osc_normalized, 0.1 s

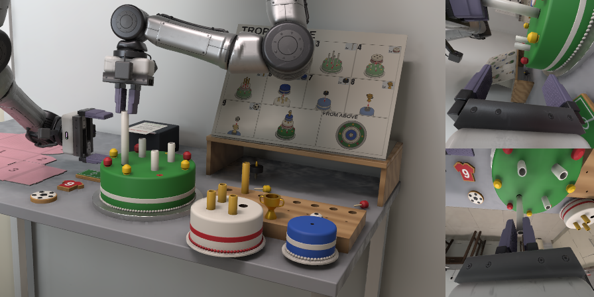R 14 64 207, -18 10 -98, -43 -90 -1, 14. L 149 96 110, -64 -77 0, 0 0 -100, 94. Base. Camera -1219 235 465, 92 -29 -26, -29 -96 4

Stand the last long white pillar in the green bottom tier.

[0.000, -0.001, -0.013, 0.000, 0.000, 0.000, 0.80, 0.000, 0.000, 0.000, 0.000, 0.000, 0.000, -1.00, 0.000, 0.000, 0.000]
